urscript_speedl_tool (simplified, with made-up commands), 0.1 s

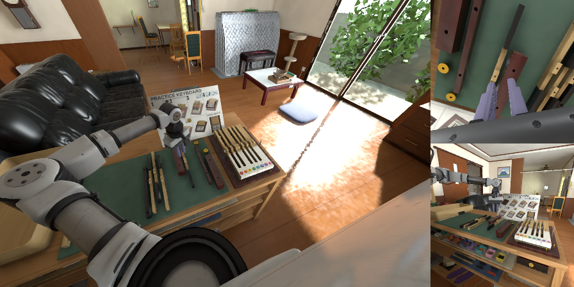R -165 528 449, 0 100 0, -56 0 -83, 20. Base. Camera 659, 0 72 69, 100 0 0

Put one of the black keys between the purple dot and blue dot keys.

speedl(in_tool([-0.128, 0.245, 0.023, -0.02, -0.02, 1.14]), a=5)
rq_move(210)
set_base([0.000, 0.000, 0.00])
